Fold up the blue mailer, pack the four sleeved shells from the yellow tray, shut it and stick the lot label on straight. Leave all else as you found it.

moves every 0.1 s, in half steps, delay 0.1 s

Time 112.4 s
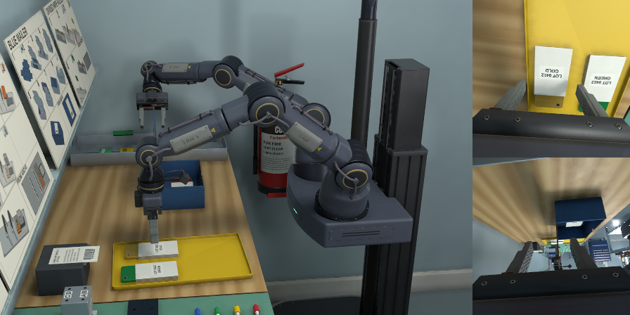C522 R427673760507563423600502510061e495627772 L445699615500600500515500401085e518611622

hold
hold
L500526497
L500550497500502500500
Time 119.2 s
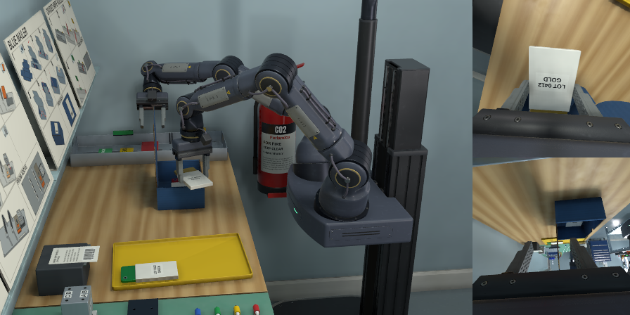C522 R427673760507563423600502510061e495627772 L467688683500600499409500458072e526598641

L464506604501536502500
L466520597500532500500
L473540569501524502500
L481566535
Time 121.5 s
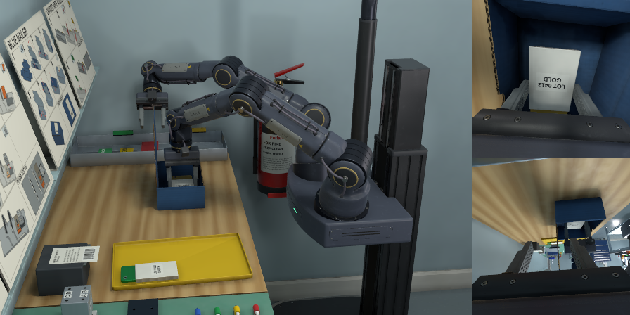C522 R427673760507563423600502510061e495627772 L457707709500600500401500487072e510617660

hold
hold
L502478499
L502442499
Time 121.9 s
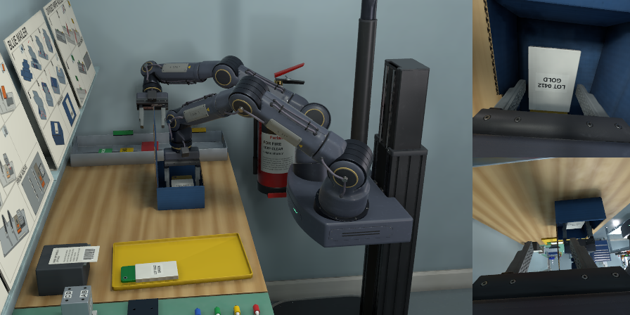C522 R427673760507563423600502510061e495627772 L457707709500600499401500487085e510617660

L503414490500498500500
L508410474500494500500
L515430448500488500500
L523464419500480500500
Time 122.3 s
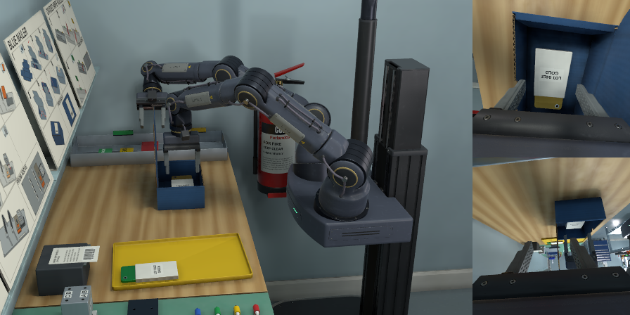C522 R427673760507563423600502510061e495627772 L457691706500600500401500485085e514611658

L529488397500474500500e530460424
L530494388500472500500
L527494391500470500500
L522496392500468500500
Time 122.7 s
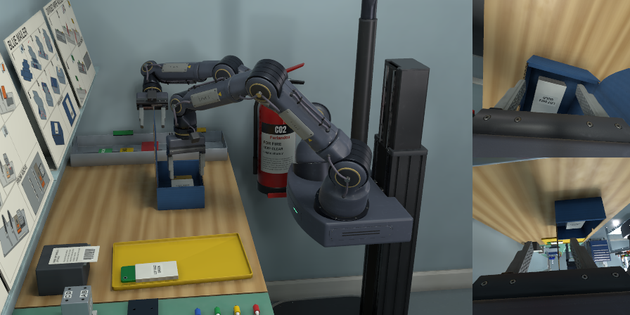C522 R427673760507563423599502510061e495627772 L463688685500600500406500467085e521601644

L516496394500466500500
L506498404500464500500
L498498413500462500500
L493500422499462498500
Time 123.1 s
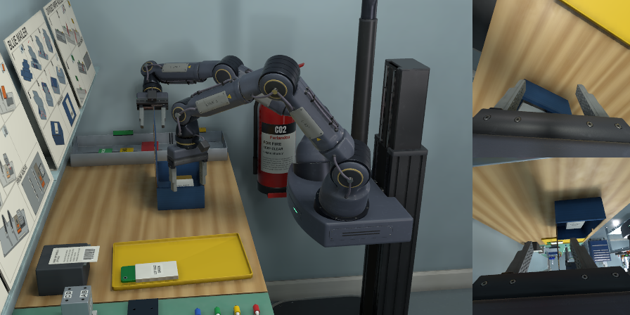C522 R428673760507563423600502510061e495627772 L465688664499600500417500445085e528597633

L491500426499460498500
L486500430500460500500
L487500431500462500500
L487500431500462500500
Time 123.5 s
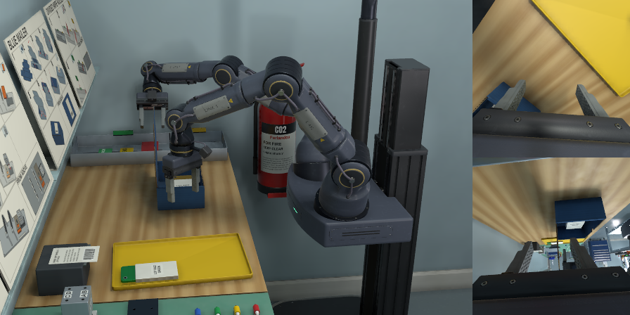C522 R427673760507563423600502510061e495627772 L462688650500600500436500423085e530596628

L487500431500462500500
L486502430500460500500
L485504428500462500500
L483506422498462501500
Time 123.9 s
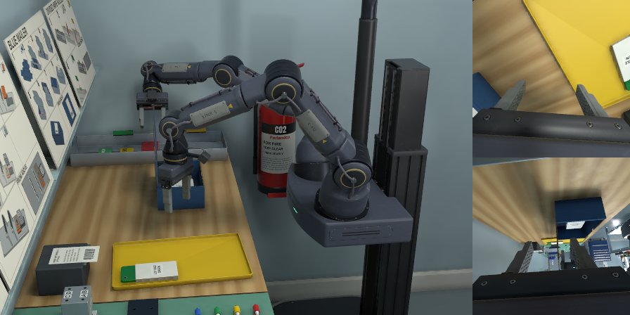C522 R427673760507563423600502510061e495627772 L459689636501600500459500409085e530598625

L482508415498462501500
L480514406500460500500
L477520402500464500500
L475526396500466500500
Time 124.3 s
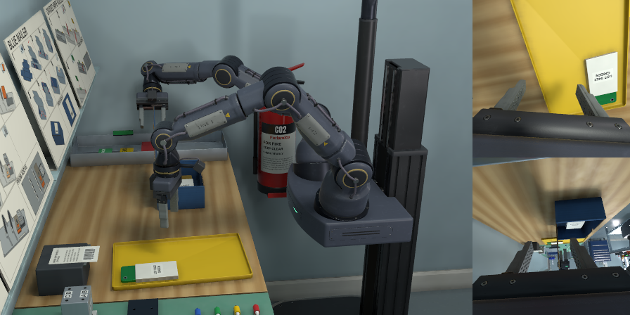C522 R427673760507563423600502510061e495627772 L455691618501600500486500401085e528601621

L476526397498468501500
L476528397498470501500
L477524409500474503500
L484520427501478502500
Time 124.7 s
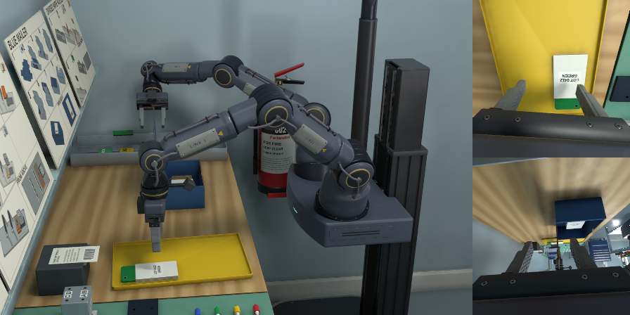C522 R427673760507563423600502510061e495627772 L449697595501600500510500400085e521613613

L489512450500484500500
L496506478
hold
hold
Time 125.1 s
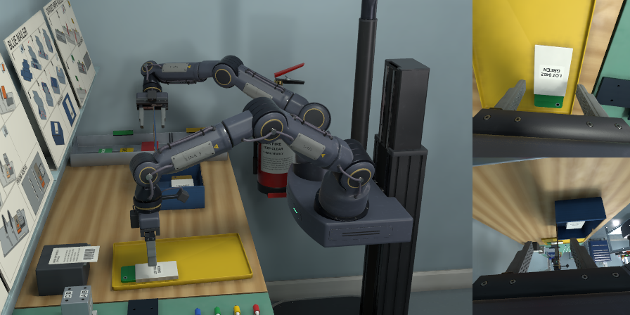C522 R427673760507563423600502510061e495627772 L447699588501600500517500401085e518617611

hold
hold
L501498502
L501496504
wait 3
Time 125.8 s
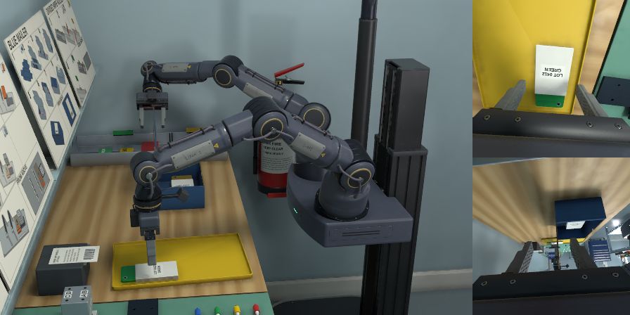C522 R427673760507563423600502510061e495627772 L447699589501600500517500401085e518617611

L503526500
L503552500500500503500
L503556500
L500540500
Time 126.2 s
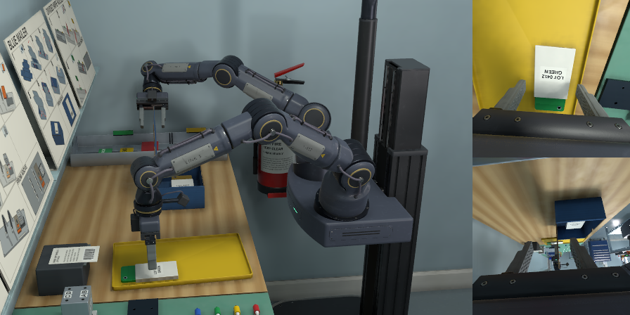C522 R427673760507563423600502510061e495627772 L447704589500600500517500401085e518618611

L503530500500500500500
L503526500
L503516500
hold
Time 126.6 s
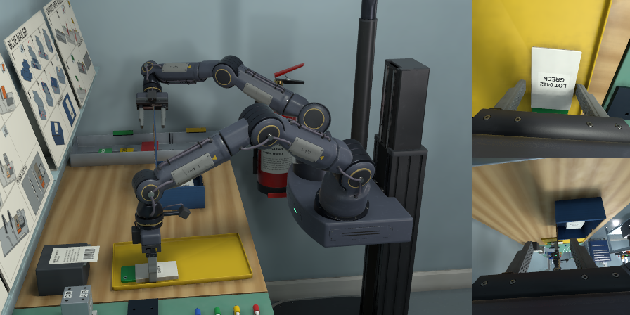C522 R427673760507563423600502510061e495627772 L447712589500600500517500401085e516621610

hold
L502498499500500500493
hold
hold
hold
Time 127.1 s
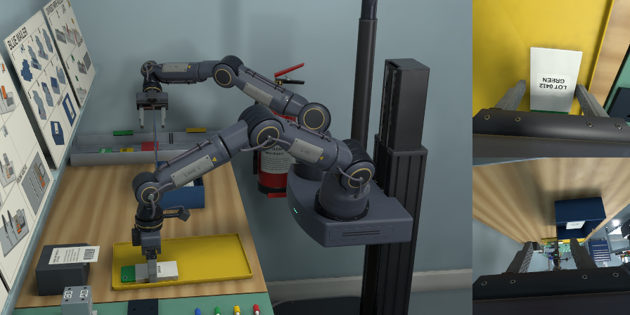C522 R427673760507563423600502510061e495627772 L447712589500600500517500401077e516622610

L501498502500500500493
hold
L501498502500500500493
L503498500
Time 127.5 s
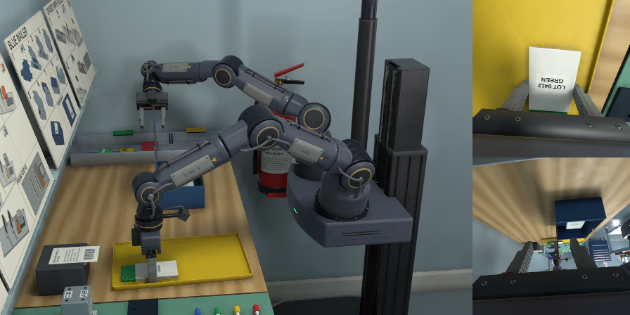C522 R427673760507563423600502510061e495627772 L447712589500600500517500401072e516622610

L503494500
L503472500
L502448503500502500500
L509434521500508500500
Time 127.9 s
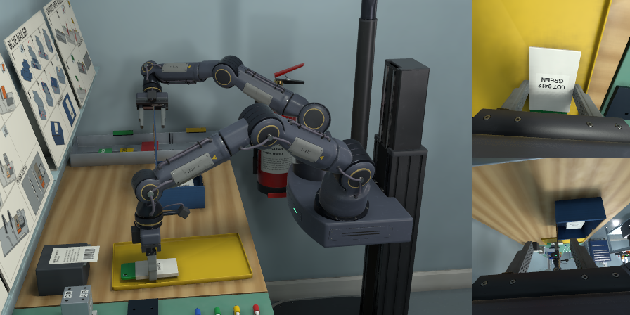C522 R427673760507563423600502510061e495627772 L447707589500600500516500401072e517619610

L519436544500514500500
L526444573500522500500
L534456593500528500500
L537466600500530500500
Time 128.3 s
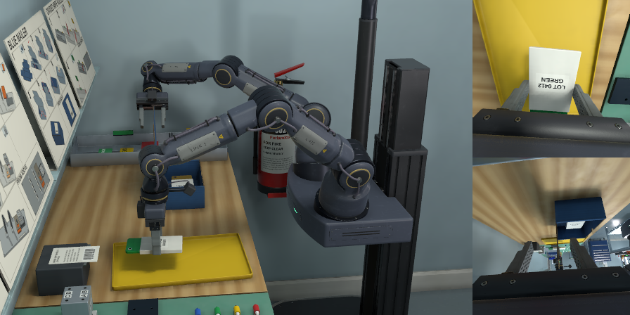C522 R428673760507563423599502510061e495627772 L451697600500600500505500400072e522611614

L540466603500532500500
L536470601502534499500
L533474598502536499500
L530480594500540500500
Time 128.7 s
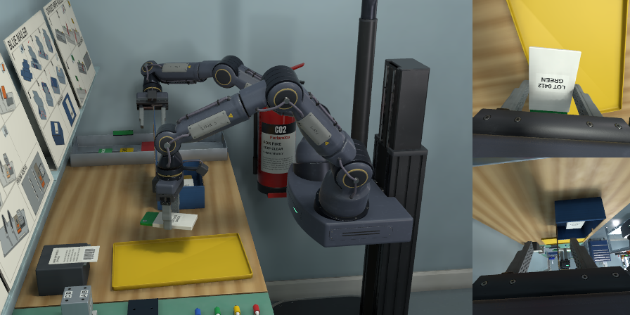C522 R427673760507563423599502510061e495627772 L459690623500600500478500402072e530599621

L526484589500540500500
L521490580500540500500
L518494575502540499500
L517496571502540499500
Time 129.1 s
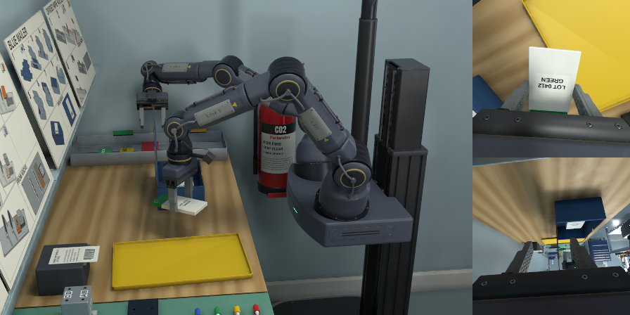C522 R427673760507563423599502510061e495627772 L463688638500600499454499411072e532596625

L517498571500540500500
L516498569500538500500
L517498571500538500500
L515496572503540500500
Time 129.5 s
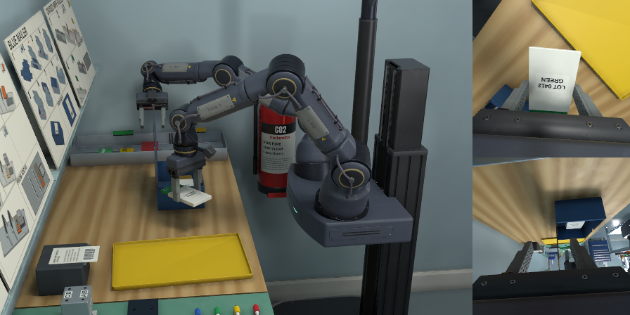C522 R427673760507563423600502510061e495627772 L465688653500600500431500427072e532595628

L513496576503540500500
L508498582500540500500
L501498593500538500500
L490498601500536500500
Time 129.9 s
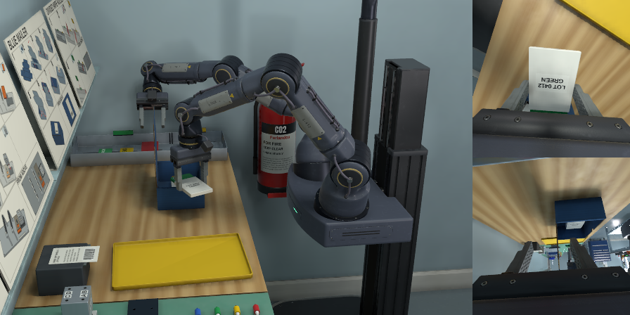C522 R427673760507563423600502510061e495627772 L467688670500600500413500450072e530595633

L483498605500534500500
L476500610501532502500
L472500608501528502500
L471506606501528502500
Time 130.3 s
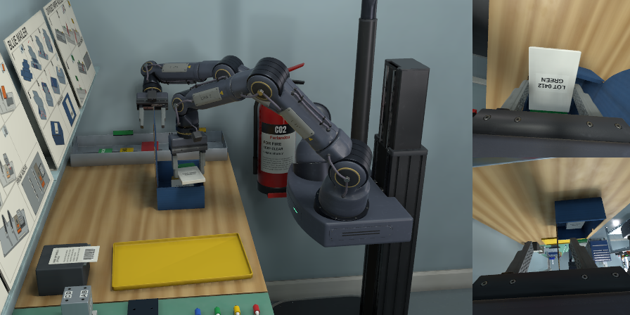C522 R427673760507563423600502510061e495627772 L463688692500600500404500472072e522601644

L471516596500526500500
L479542564501518502500
L485564529501508502500
L492560503
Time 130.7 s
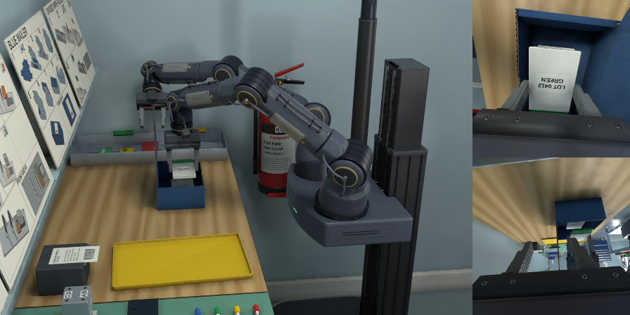C522 R427673760507563423600502510061e495627772 L458694709500600500401500487072e514610658

L496544498
L500530497
L502522499
L503512498
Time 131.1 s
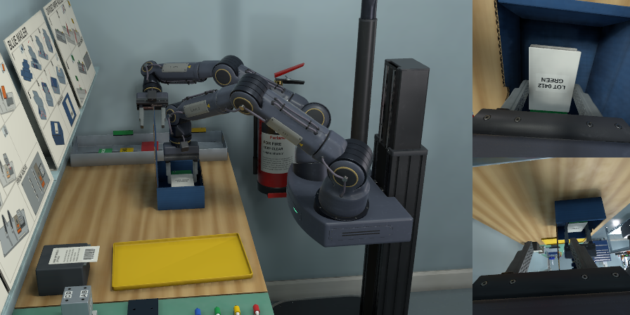C522 R427673760507563423600502510061e495627772 L457703709500600500401500487072e511615660

hold
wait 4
L502500496
hold
hold
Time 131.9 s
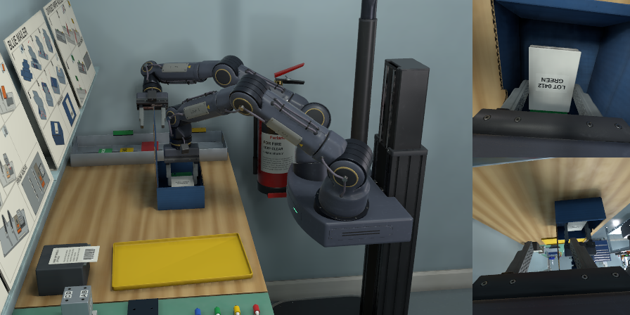C522 R427673760507563423600502510061e495627772 L457704709500600500401500487072e511616660

hold
L503500498500500500514
L503500498500500500513
hold
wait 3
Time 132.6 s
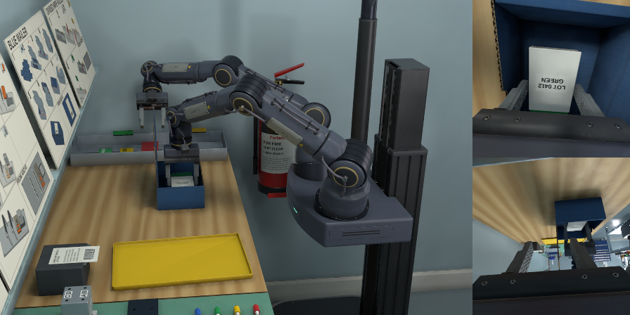C522 R427673760507563423600502510061e495627772 L457705708500600500401500487085e511616659

L502492499
L502462499
L503432498503500500500
L505424484508500501500
